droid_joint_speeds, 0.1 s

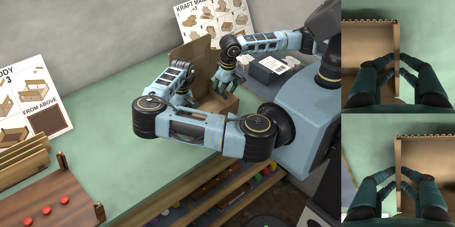R joints 73 30 -82 96 -105 91 153, 472 -89 862, 0 0 -100, -1 100 0, 5, tips 19 -10 130, 19 11 131, -19 11 132, -19 -10 132. L joints 88 39 -99 100 -93 80 152, 471 139 865, 0 0 -100, -1 100 0, 5, tips 19 8 131, 19 -13 131, -19 -13 131, -19 9 131. Torso joints 666. Base. Camera -277 773 1808, 57 -45 -69, -62 -79 0

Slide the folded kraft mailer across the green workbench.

[0.00, 0.00, 0.00, 0.00, 0.00, 0.00, 0.00, 0.88, 0.000, -0.028, 0.004, 0.000, 0.020, 0.003, 0.000, 0.030, 0.003, 0.000, -0.039, 0.004, 0.00, 0.00, 0.00, 0.00, 0.00, 0.00, 0.00, 0.87, 0.000, 0.038, 0.003, 0.000, -0.030, 0.002, 0.000, -0.030, 0.003, 0.000, 0.029, 0.004, 0.000, 0.000, 0.000, 0.00]
